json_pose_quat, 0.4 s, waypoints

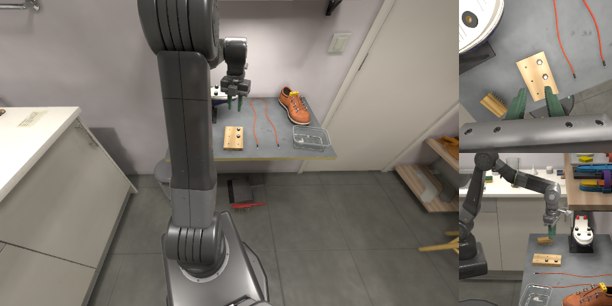R 501 -286 168, 0 1 -100, -66 -75 0, 31. Camera -96 -30 608, 61 -24 -75, -36 -93 0
{"arm": {"position": [0.501, -0.286, 0.168], "rotation": [0.002, -0.936, 0.352, 0.001], "gripper": 0.031}}

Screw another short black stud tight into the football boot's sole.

{"arm": {"position": [0.470, -0.293, 0.113], "rotation": [0.001, -0.990, 0.141, 0.000]}}
